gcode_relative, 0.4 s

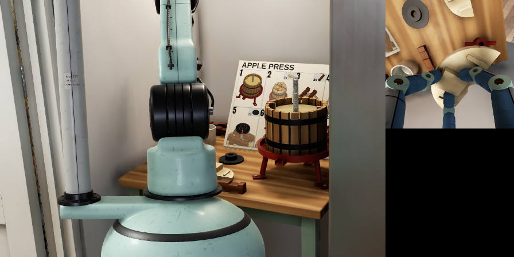R 595 87 924, -2 1 -100, -29 96 1, 31, tips 0 -22 145, 21 11 146, -22 11 146. Base. Camera -1304 -189 1423, 95 12 -30, 11 -99 -6

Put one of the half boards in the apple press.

G91 G1 X-36.7 Y-29.6 Z61.0 A-0.5 B1.1 C-32.3 S16.6
